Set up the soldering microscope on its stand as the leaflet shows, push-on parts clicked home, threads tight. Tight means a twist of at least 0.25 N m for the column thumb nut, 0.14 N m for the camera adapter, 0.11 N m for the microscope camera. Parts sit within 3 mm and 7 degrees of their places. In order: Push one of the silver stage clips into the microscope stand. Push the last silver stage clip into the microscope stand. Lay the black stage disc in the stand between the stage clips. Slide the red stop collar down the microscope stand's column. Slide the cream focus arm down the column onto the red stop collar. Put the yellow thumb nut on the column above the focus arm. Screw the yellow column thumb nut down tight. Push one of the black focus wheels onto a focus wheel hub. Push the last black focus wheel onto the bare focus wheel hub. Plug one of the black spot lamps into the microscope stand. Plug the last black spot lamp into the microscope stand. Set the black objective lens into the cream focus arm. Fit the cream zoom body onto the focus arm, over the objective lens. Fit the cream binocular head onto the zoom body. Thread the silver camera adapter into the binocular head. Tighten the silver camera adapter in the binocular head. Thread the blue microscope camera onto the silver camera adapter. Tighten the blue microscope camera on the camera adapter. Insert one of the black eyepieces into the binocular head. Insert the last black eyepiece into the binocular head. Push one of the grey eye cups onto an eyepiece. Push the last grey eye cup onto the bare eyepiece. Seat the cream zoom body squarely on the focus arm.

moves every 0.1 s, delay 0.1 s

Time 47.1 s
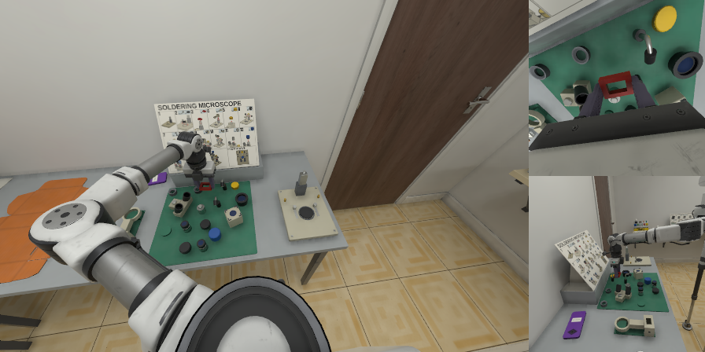C546 R440640376500600501600500501049e418570288

R559484503500498500500
R560486503500498500500
R561488503500498499500
R561488503500498499500
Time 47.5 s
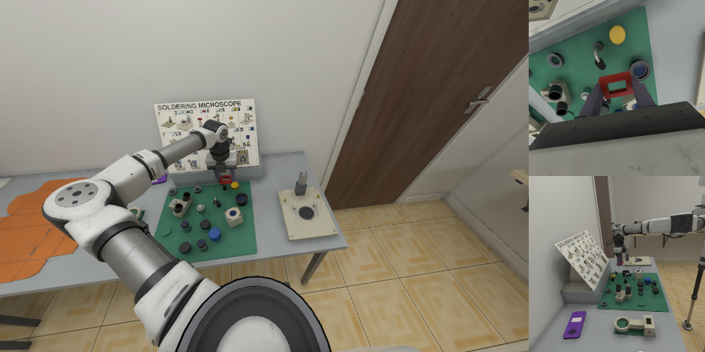C546 R464632377500600501600500504049e423564296

R561487503500498500500
R561487503500498500500
R560487503500498500500e528497529
R560488504500498500500e531497529
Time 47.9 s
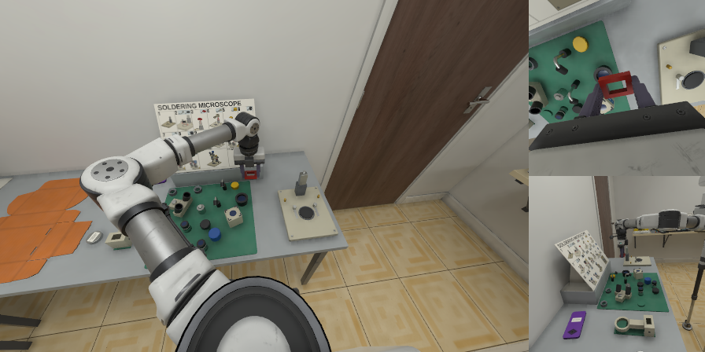C546 R490627378500600501600500507049e433561308

R560488504500498500500
R561487504500498500500
R561487503500498499500
R559488503500498499500
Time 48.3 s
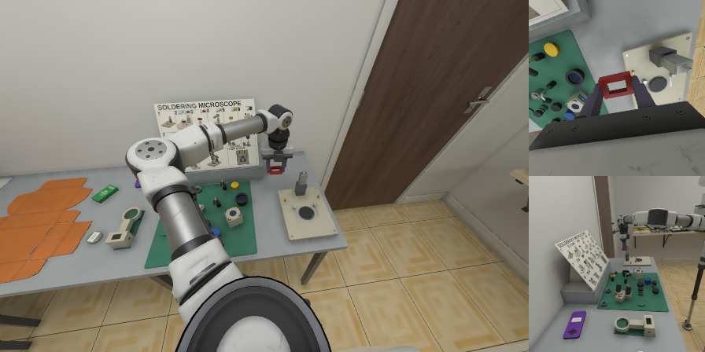C546 R516621380500600501599500510049e447559320

R553490503
R546493503501499500500
R529504502501499500500
R514513501
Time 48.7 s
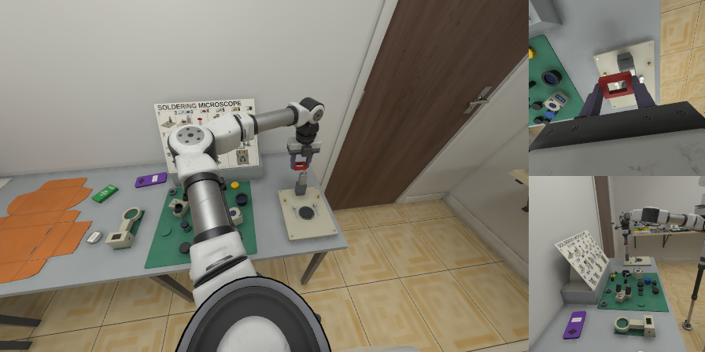C546 R539617381500600501599500512049e464557329

R504512500
hold
hold
hold
